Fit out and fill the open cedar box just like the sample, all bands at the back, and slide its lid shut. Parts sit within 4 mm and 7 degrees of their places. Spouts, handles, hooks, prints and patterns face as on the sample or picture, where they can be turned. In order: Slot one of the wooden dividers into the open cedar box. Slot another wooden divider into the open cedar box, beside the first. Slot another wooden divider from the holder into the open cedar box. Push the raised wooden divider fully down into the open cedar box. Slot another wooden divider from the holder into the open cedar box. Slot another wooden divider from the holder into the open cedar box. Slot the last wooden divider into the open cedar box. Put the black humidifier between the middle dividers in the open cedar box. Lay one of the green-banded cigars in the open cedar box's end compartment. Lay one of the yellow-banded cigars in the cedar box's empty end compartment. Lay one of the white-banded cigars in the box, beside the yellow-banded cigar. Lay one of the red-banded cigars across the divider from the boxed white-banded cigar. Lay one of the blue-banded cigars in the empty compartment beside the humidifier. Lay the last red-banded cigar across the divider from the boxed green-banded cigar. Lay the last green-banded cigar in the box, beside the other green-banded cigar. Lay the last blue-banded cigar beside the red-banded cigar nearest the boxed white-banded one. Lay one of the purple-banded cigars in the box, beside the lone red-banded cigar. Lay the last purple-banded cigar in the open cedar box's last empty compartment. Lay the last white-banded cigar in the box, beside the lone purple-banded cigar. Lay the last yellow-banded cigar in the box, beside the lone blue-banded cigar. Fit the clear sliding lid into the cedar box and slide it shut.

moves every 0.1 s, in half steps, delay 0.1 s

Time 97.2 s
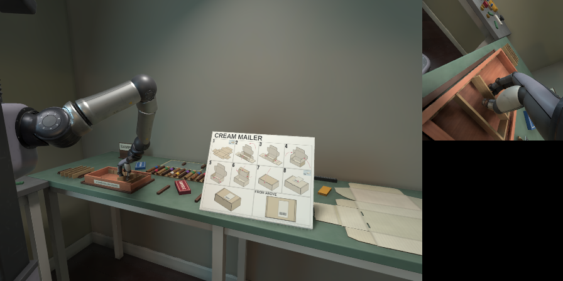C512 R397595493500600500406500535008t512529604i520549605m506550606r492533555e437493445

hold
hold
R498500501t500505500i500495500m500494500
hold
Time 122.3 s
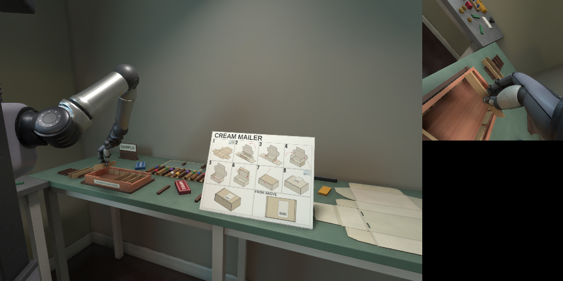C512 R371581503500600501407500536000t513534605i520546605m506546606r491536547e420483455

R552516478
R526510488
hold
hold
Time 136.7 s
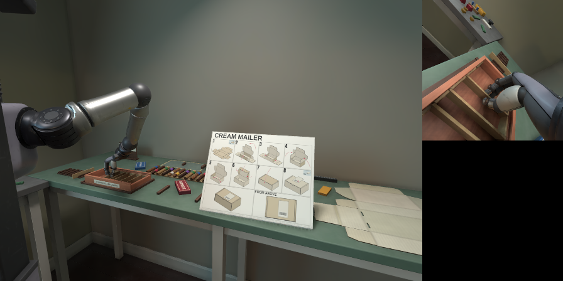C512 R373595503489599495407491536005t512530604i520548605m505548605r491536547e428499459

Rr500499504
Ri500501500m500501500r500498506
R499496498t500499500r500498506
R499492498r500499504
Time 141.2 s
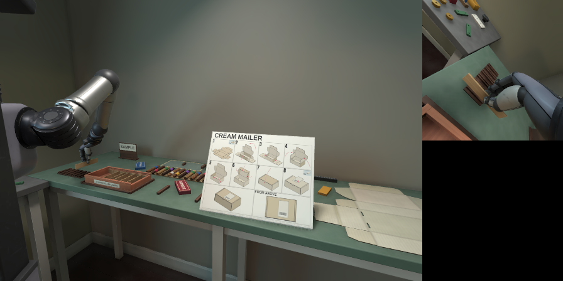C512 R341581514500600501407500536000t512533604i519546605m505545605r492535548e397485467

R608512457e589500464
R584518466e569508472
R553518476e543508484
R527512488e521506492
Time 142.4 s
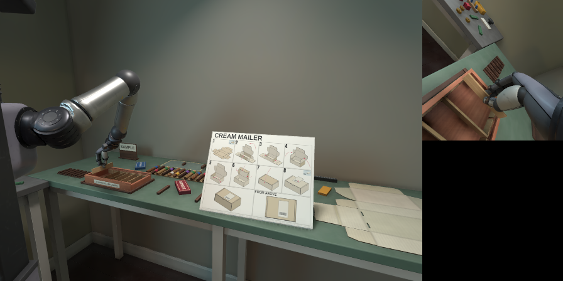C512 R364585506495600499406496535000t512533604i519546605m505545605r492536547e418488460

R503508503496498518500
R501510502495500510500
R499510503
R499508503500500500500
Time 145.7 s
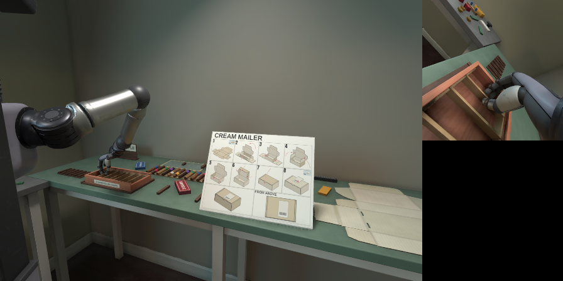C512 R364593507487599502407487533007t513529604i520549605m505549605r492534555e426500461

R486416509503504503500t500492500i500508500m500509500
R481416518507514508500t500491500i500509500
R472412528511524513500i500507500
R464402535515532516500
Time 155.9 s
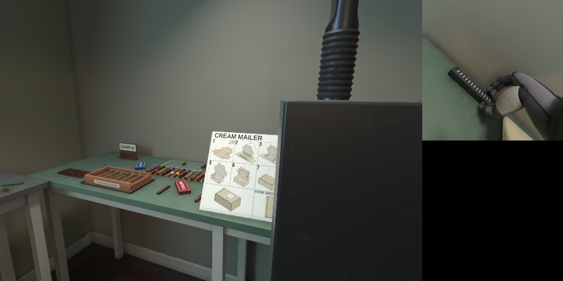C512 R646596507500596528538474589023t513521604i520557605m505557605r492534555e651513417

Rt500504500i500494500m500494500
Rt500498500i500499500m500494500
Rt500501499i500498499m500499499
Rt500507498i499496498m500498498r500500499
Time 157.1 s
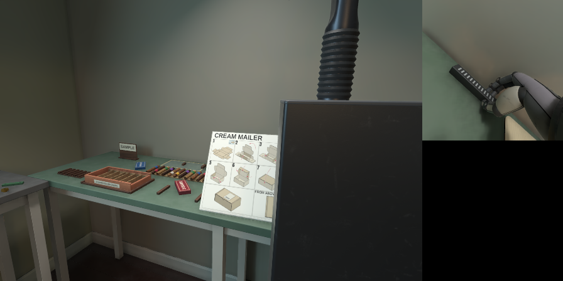C512 R645597507500596528538474589014t513525604i520552606m505552605r492534551e651513417

R491462482
R493476488
Rm500496499r500501498
hold
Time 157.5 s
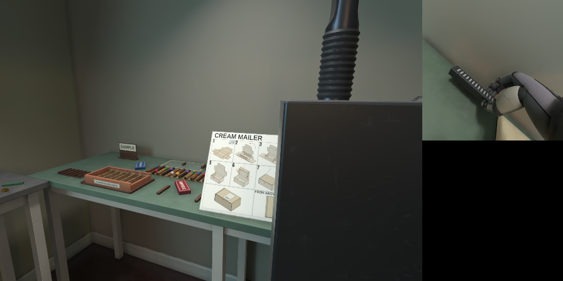C512 R644591504500596528538474589014t513525604i520552606m505552605r492534549e652508415

hold
R495480491e507488489
R491460482r500501499e509474479
R486438473e510456470
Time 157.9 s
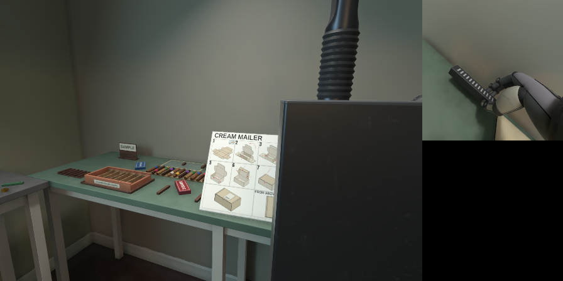C512 R644590504500596528538474589014t513525604i520552606m505552605r492535547e653508414

R484426470499502498500e506444466
R481420473499512498500
R480420475497522497500
R476412475497534497500
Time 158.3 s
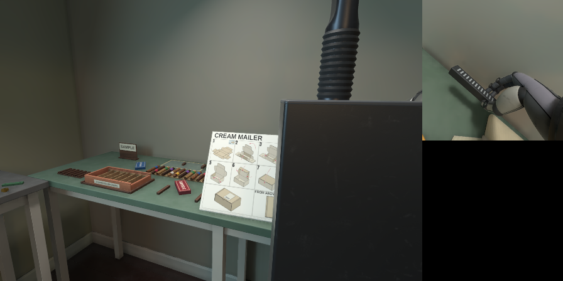C512 R642578499502596528541474587014t513525604i520552606m505552605r492536546e653497408

R473398474496540495500
R470388471496544495500e456426486
R469382469495546493500e454430485
R467380470495546493500
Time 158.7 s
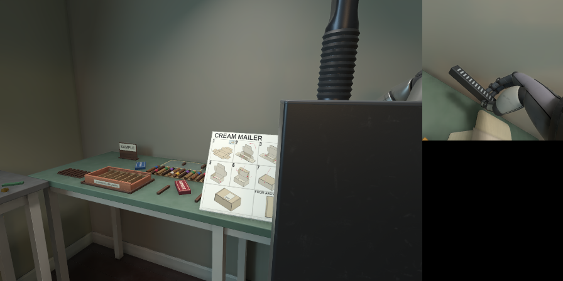C512 R639563495509596526557474578014t513525604i520552606m505552605r492536546e648487407

R468380471497546493500
R468380471498546494500
R468380471498546494500
R468382471496546495500
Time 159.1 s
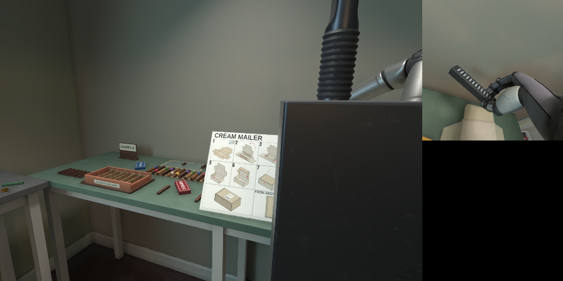C512 R634541490520596519577472558014t513525604i520552606m505552605r492536546e637475404

R469388473496544495500
R473406478496536495500
R479430484499526496500
R488458490499516498500
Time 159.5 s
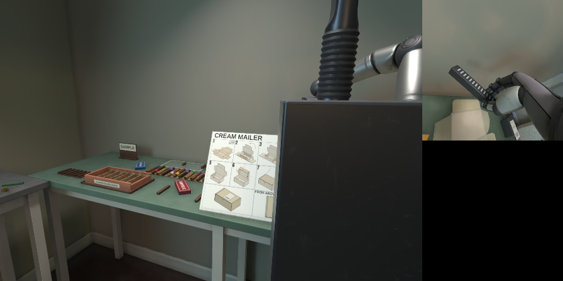C512 R630525486526596513587471541014t513525604i520552606m505552605r492536546e630470404

hold
hold
hold
hold
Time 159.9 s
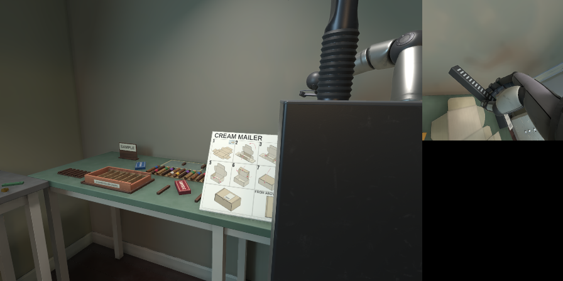C512 R629519484527596511589471534014t513525604i520552606m505552605r492536546e627469404

B499503501
B496512503
B492524506
B487536509
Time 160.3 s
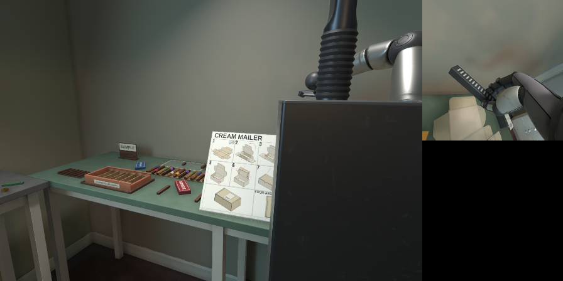C512 R626520485527596511589471535014t513525604i520552606m505552605r492536546e625469404

Rt500511497m500497499 B484546512
B481553513
B480557514
B479558515
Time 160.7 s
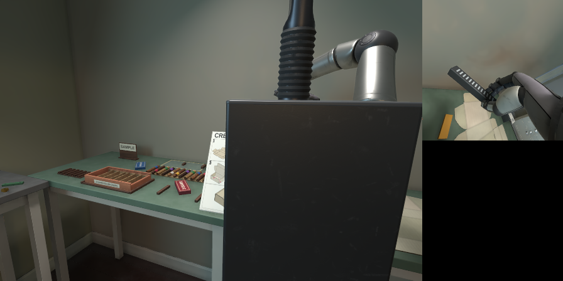C512 R598519484527596512588471538014t512525604i520552606m505552605r492536546e603469404

B480556515
B481551514
B484544512
B488535509
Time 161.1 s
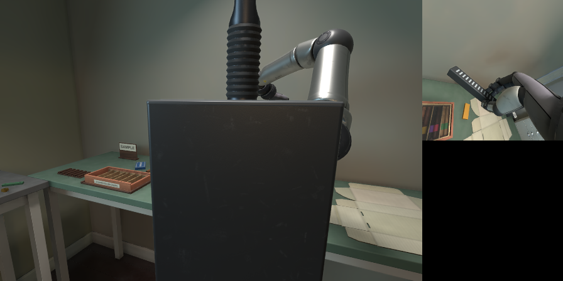C512 R563519482526596513586471542014t512525604i520552606m505552605r492536546e570469402

B492524506
B496512503
B500505501
Rt502510497 B503507502
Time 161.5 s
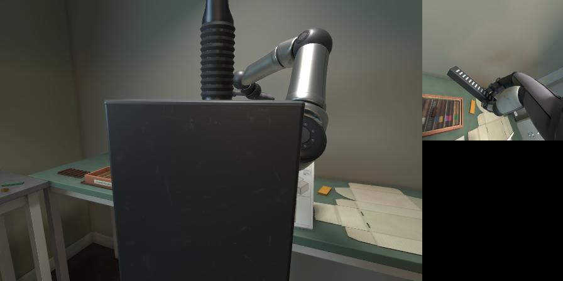C512 R555519481526596513585471543014t512525604i520552606m505552605r492536546e562469401

B504514504
B506523506
B507530508
B509537510
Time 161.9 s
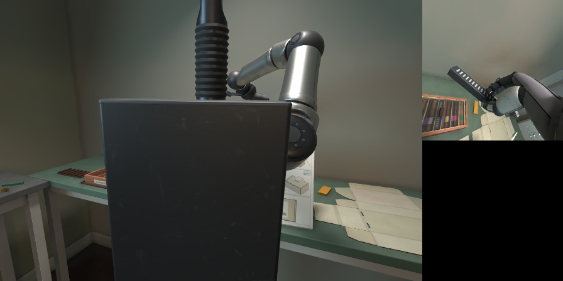C512 R547519485526596514585471545014t512525604i520552606m505552605r492536546e557469404

B511543512
B512548514
B513553515
B514557516
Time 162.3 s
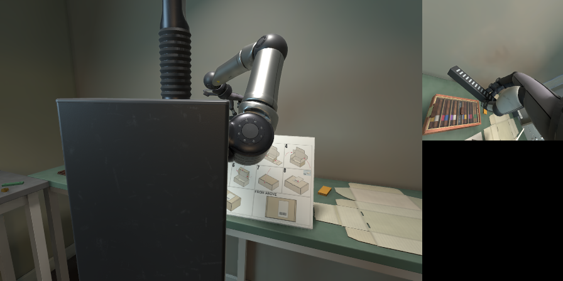C512 R519520495525596515583471548014t512525604i520552606m505552605r492536546e530469416

B515561517
B516564518
B517566519
B517568519
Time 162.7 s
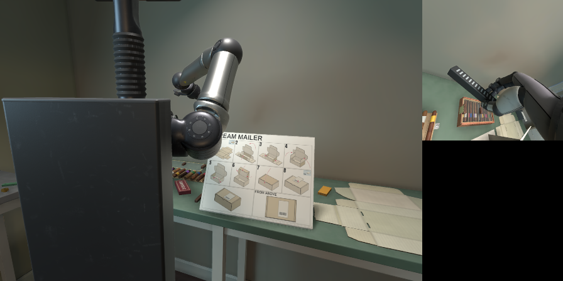C512 R489520505524596516580471552014t512525604i520552606m505552605r492536546e508469424

B517569519
Rt503510497i499494498 B517569519
B516568519
B516567519
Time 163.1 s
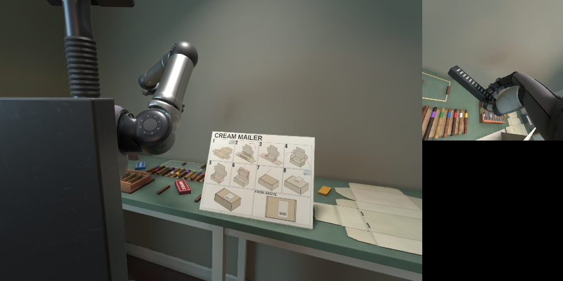C512 R450520515523596517577471557014t513525604i519552606m505552605r492536546e474469435

B516564518
B515561517
B514557516
B513553515
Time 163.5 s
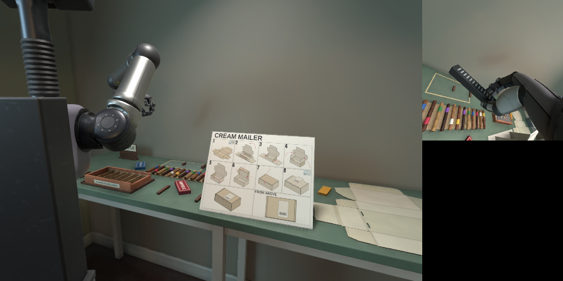C512 R414520522523596519574471561014t513525604i519552606m505552605r492536546e442469444

B512548514
B511543512
B510536510
B508530508
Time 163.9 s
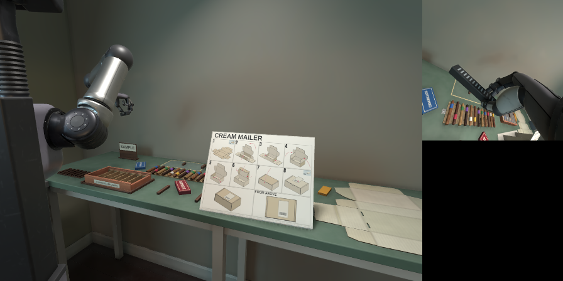C512 R385520526522596520571471564014t513525604i519552606m505552605r492536546e413469450

B506523507
B504516505
B502508502
hold
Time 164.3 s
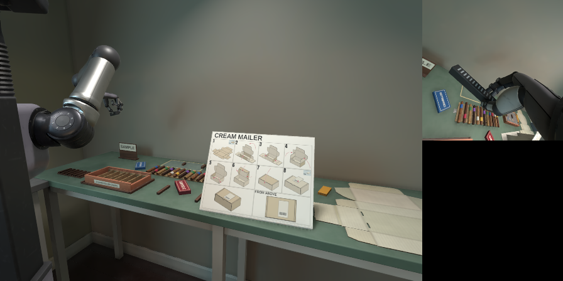C512 R375520527522596520570471565014t513525604i519552606m505552605r492536546e404469451

Rt501510497
hold
hold
hold
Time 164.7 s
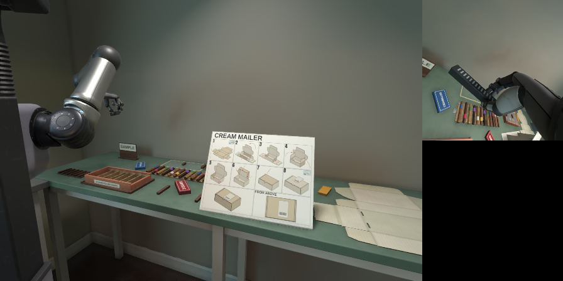C512 R376520527521596520570471565014t513525604i519552606m505552605r492536546e404469451

hold
hold
R502514489500508500500
R502532478498518501500
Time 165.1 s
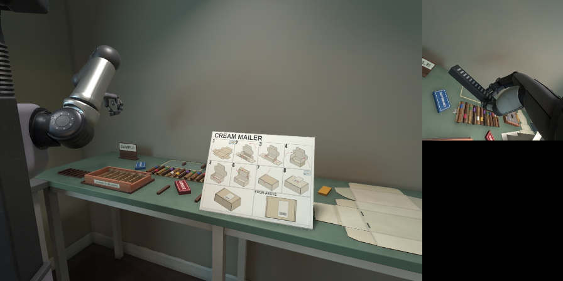C512 R376520527521596520570471565014t513525604i519552606m505552605r492536546e404469451

R504554464498530501500
R505568456498540501500
R504578449497544499500
R506582447496546500500
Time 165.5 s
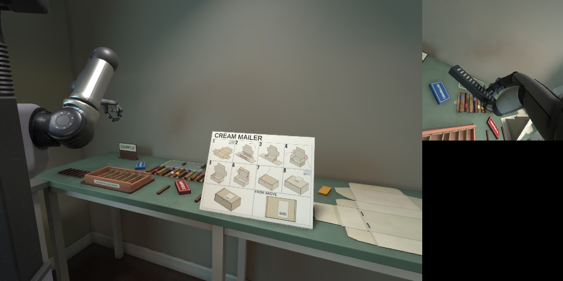C512 R377529521524596515581472552014t513525604i519552606m505552605r492536546e402470453

R508582448496546500500
R508582448496548501500
R508582448496548501500
R508582448496548501500
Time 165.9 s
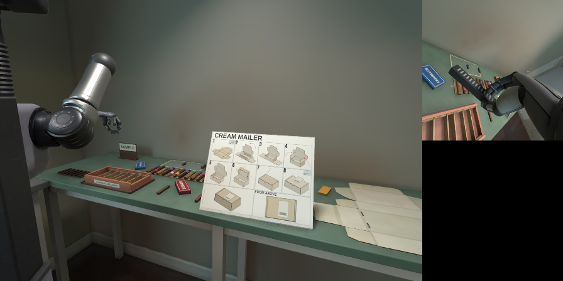C512 R379545511526596505593473526014t513525604i519552606m505552605r492536546e396475459

R510582447496546501500
R507582446496546501500
R507582446496546500500
R508580448496546500500
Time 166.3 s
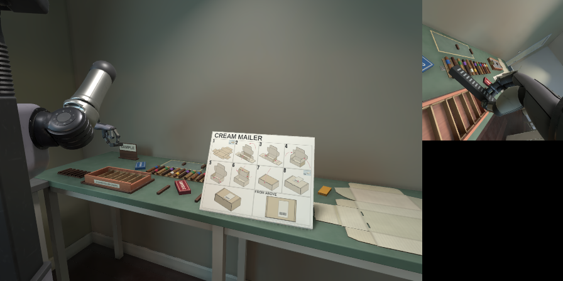C512 R380559502526597496597474500014t513525604i519552606m505552605r492536546e394481464

R508574454496544500500
R508566459496542501500
R506560466498532501500
R505558473498524501500
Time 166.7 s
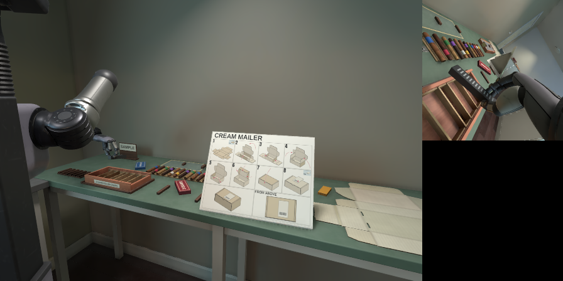C512 R381570495524596488594474480014t513525604i519552606m505552605r492536546e393487468

R502556482
R500550487
R500534494
hold
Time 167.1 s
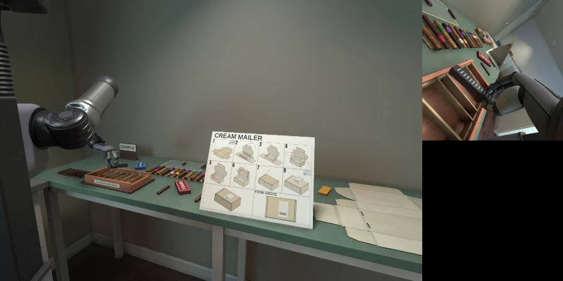C512 R382579492523596485593474473014t513525604i519552606m505552605r492536546e393492471

hold
Rt500511497i500494498m500498500
hold
hold
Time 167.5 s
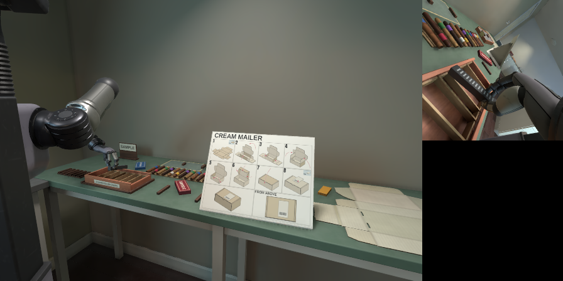C512 R382581492523596486593474473014t512526604i520552605m505553606r492536546e392494472

R499512496t502510497m500496498
R498526494501500502500
R498536494
R499540496
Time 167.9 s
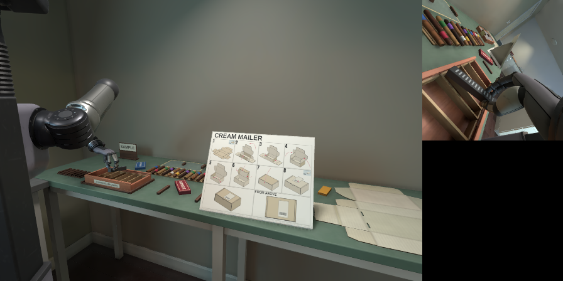C512 R382583492522596486593475473014t512525604i520551605m505552605r492536546e392495472

R499538498
R497534499
R497524499
R499514498
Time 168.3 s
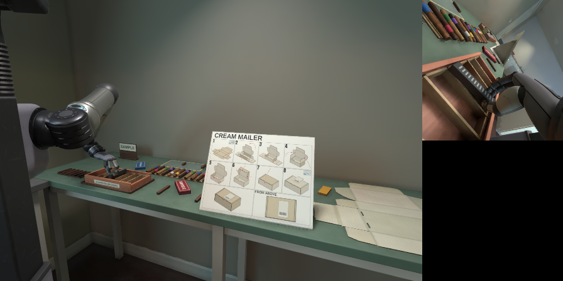C512 R382590492522596486593475473014t512525604i520551605m506553605r492536546e391500474

R499506498
hold
hold
hold
